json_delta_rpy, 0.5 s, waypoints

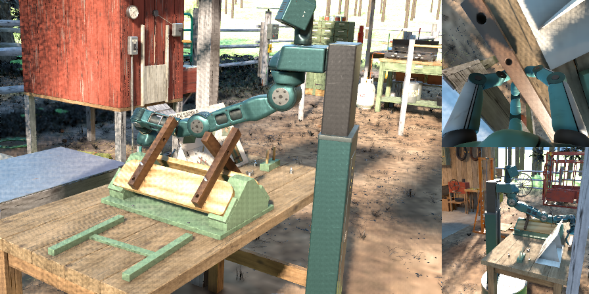R 664 -128 26, -5 -20 -98, -28 94 -18, 23, tips 0 -16 150, 23 14 154, -14 8 150. Base. Camera -315 1778 641, 32 -91 -25, -94 -34 4

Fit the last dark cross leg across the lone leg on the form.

{"arm": {"position": {"x": 0.2, "y": -0.1, "z": 46.1}, "grip": 0.03, "thumb": {"thumb_x": 0.0, "thumb_y": 11.7, "thumb_z": -5.6}, "index": {"index_x": -27.6, "index_y": -16.3, "index_z": -14.7}, "middle": {"middle_x": 15.8, "middle_y": -9.5, "middle_z": -9.8}}}
